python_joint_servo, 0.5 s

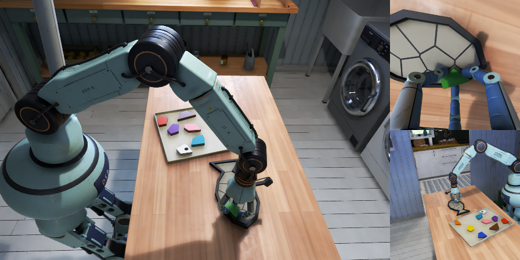R joints 12 47 88 -2 41 94, 518 -133 830, -6 -4 -100, -25 -97 5, 33, tips 0 -24 147, 20 12 146, -22 13 146. Torso joints 288. Base. Camera 356 -583 1604, 3 73 -69, 100 -2 3
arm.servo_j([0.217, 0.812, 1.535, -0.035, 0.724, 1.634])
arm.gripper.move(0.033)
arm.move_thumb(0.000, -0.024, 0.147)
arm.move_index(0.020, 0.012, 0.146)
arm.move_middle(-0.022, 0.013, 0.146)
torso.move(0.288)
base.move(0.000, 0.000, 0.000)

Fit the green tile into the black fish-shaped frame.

arm.servo_j([0.218, 0.791, 1.542, -0.034, 0.735, 1.631])
arm.gripper.move(0.043)
arm.move_thumb(0.000, -0.031, 0.147)
arm.move_index(0.025, 0.015, 0.146)
arm.move_middle(-0.028, 0.016, 0.147)
